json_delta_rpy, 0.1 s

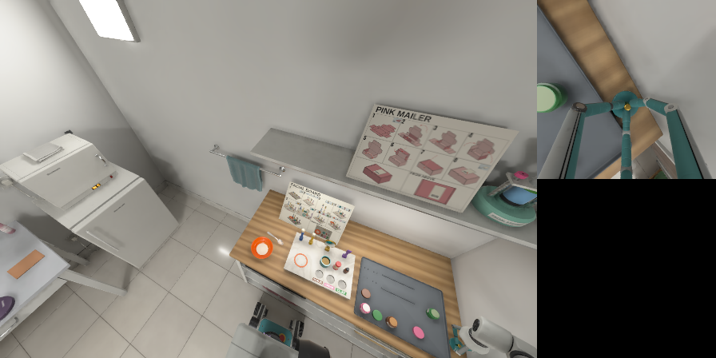R 354 -806 26, -2 -29 -96, -91 -40 15, 9, tips 0 -10 198, 11 6 199, -9 5 199. Base. Camera 52 14 1165, 62 25 -74, 36 -93 -1

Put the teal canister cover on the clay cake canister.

{"arm": {"grip": 0.00}}
